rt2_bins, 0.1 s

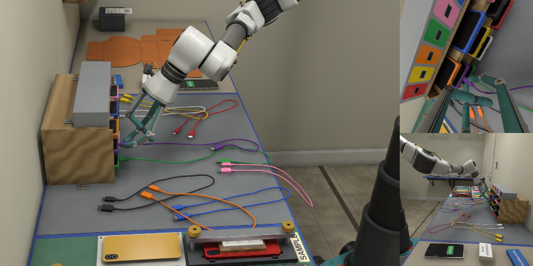R 750 -268 936, 51 -18 -84, -77 34 -54, 38, tips 0 54 154, 10 5 198, -11 5 198. Base. Camera 1139 751 1596, -44 -74 -50, -87 48 5

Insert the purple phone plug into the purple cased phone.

0 129 127 128 128 128 128 221 128 128 128 128 128 128 128 128 128 128 128 128
